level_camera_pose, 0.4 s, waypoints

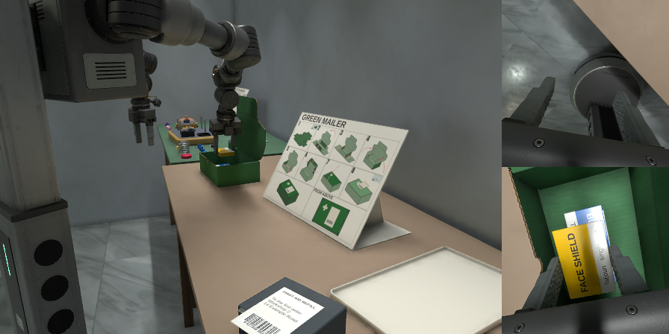R -108 313 1413, -10 97 24, 93 0 37, 54. L -397 267 1382, 1 100 1, 74 0 -68, 70. Base. Camera 1200, -1 26 97, 100 2 0
R473578603490597524593500537054 L401567596501600501574500432070 B500500500

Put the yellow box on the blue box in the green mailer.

R475591604490597524593500537052
